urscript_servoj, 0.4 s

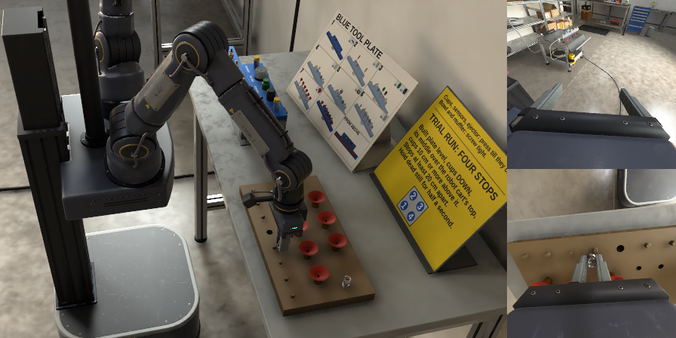R joints 6 25 -47 96 5 51 -49, 359 -507 26, 0 0 -100, 1 100 0, 17. L joints 113 -11 11 101 -58 89 -69, -169 474 297, -86 -32 -41, -35 94 0, 110. Torso joints 485. Base. Camera -10 -1421 1102, 23 72 -66, 97 -25 6
servoj([0.0993, 0.4376, -0.8136, 1.6722, 0.0955, 0.8988, -0.8639]) # right
rq_move(217) # right
servoj([1.9712, -0.1933, 0.1956, 1.7643, -1.0171, 1.5456, -1.2022]) # left
rq_move(0) # left
set_torso([0.485])
set_base([0.000, 0.000, 0.0000])

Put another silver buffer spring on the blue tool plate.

servoj([-0.0435, 0.3488, -0.8890, 1.6576, 0.0240, 1.0090, -0.7830]) # right
rq_move(228) # right
servoj([1.9712, -0.1932, 0.1957, 1.7634, -1.0172, 1.5461, -1.2027]) # left
